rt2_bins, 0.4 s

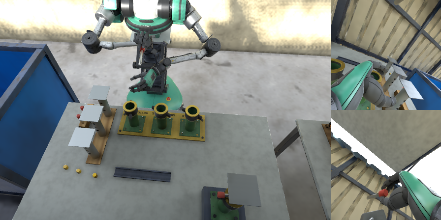R 505 50 461, 100 -4 1, -1 1 100, 14, tips 14 32 125, 23 61 126, 6 59 125, -10 43 56, -22 41 51. L 553 -17 261, 22 -92 -32, -97 -18 -13, 71, tips 15 -4 124, 24 -90 126, 6 -90 125, -10 -40 66, -21 -39 60. Base. Camera 1294 248 1074, -58 -7 -81, -10 99 -1

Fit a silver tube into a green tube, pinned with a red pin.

0 128 128 128 128 128 128 253 128 128 128 128 128 128 128 128 128 128 128 128 128 128 128 138 68 100 99 140 141 65 128 128 128 128 128 128 128 128 128 128 128 128 128 128 128 128 128 128
